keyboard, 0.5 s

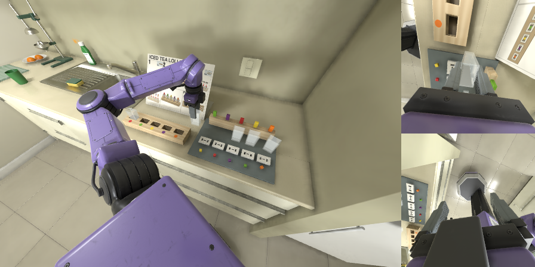R 361 247 -54, 0 100 0, 15 0 -99, 94. L -27 425 483, 1 100 1, 38 -1 93, 31. Head 46 50. Camera 567, 0 77 64, 100 0 0

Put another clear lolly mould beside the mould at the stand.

L> a122 f4 w24 x4
